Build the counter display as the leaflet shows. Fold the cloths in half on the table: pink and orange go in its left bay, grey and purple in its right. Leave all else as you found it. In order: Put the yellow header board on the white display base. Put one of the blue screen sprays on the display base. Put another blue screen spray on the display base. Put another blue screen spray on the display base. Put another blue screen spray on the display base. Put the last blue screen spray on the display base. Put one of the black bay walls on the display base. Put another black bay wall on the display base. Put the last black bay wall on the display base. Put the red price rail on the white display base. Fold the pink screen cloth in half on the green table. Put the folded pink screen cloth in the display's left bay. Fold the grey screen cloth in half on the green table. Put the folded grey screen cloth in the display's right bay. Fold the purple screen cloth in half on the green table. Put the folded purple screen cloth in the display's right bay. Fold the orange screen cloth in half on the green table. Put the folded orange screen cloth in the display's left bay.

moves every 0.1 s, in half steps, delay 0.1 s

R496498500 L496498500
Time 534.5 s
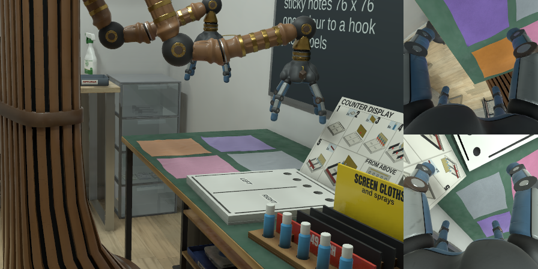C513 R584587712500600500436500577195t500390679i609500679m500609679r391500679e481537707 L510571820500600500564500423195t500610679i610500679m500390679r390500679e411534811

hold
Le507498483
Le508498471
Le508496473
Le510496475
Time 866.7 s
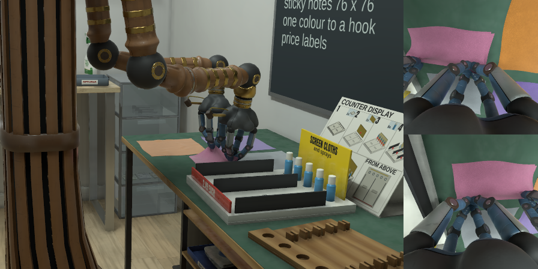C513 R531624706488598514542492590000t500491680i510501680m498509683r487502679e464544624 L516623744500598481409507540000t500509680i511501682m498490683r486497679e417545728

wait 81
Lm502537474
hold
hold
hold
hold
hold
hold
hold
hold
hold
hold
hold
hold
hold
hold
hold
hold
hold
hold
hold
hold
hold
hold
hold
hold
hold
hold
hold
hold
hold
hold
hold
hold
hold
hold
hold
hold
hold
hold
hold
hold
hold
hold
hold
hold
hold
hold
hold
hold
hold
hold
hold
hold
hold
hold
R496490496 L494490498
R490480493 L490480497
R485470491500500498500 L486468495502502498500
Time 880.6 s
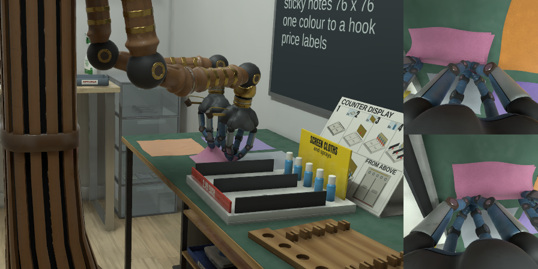C513 R531623706488598514542492590000t500491680i510501680m498509683r487502679e464544624 L516623744500598481409507540000t500509680i511501682m498490683r486497679e416545728

R479460488500502498500 L483460491502502496500
R475450486500506498500 L481450489500504496500
R471442482502508496500 L481440489500508498500
R468438477500516496500 L489436487502518496500
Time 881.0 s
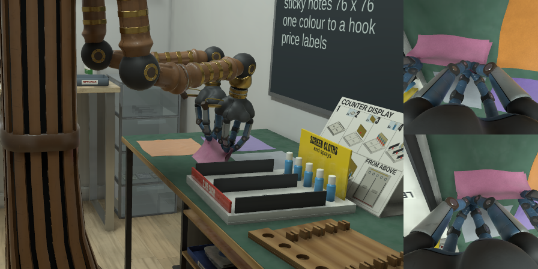C513 R527614704490598515544491589000t500491680i510501680m498509683r487502679e459545621 L513614742502598482410509542000t500509680i511501682m498490683r486497679e411546728

R464440473498524496500 L501438484502526496500
R466450475498530496500 L511450485502530498500
R472462478498532498500 L517460487502532498500
R473472480498532498500 L521468488500532498500
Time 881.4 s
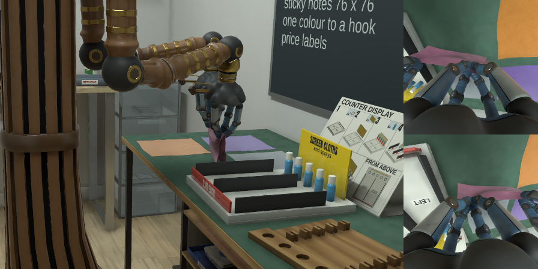C513 R520602699496599517558489580000t500491680i510501680m498509683r487502679e448546615 L513602740502599483419511557000t500509680i511501682m498490683r486497679e411546728

R475476482498532498500 L523474486500532500500
R475480482498532500500 L523478482502532500500
R477482482498532500500 L526480480502532498500
R479484482498532500500 L528482478500532498500
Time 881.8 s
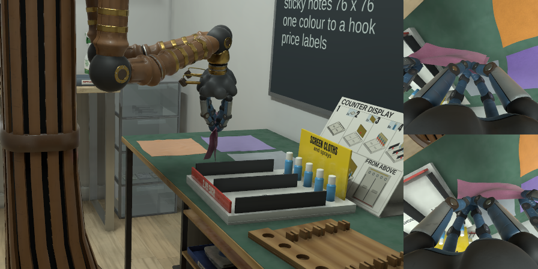C513 R515596695502599516576488564000t500491680i510501680m499509683r487502679e441545611 L518596736498599484435511575000t500509680i511501682m498490683r487497679e418545728

R483486483498530500500 L530484476500532500500
R483488485500530500500 L532484472502534500500
R485488485500532500500 L532484468502534500500
R487488483498532502500 L531486466502532498500
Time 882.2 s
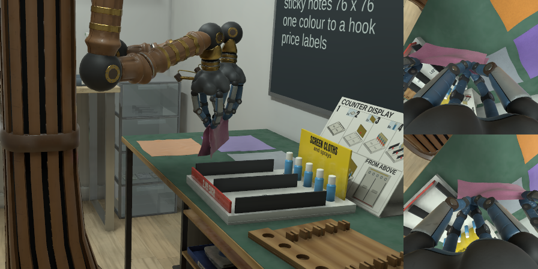C513 R511593692505599515589489543000t500491680i510501680m499509683r487502679e436545608 L524593731495599486456511589000t500509680i511501682m498490683r487496679e427544727

R487488481498532502500 L531488462500532498500
R489488481498532500500 L531488458500532498500
R489490481498532500500 L531488456500532498500
R491492481500532502500 L532488454500532500500
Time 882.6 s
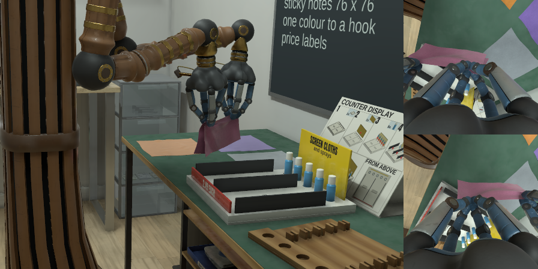C513 R509591688508599512597489520000t500491680i510501680m499509683r487502679e432544607 L531591723492599488479510597000t500509680i511501682m499490683r487496679e435542726

R494494479500530500500t500522486i472499480m501464477r527498482 L532492450500532500500
R496494480498530500500t500524485i469499478m501461475r529498480 L532492446500532498500e540488481
R496494478498532500500 L532492442500532498500
R500496474500532500500t500522486i472499480m501464477r526498482 L531494438500532498500
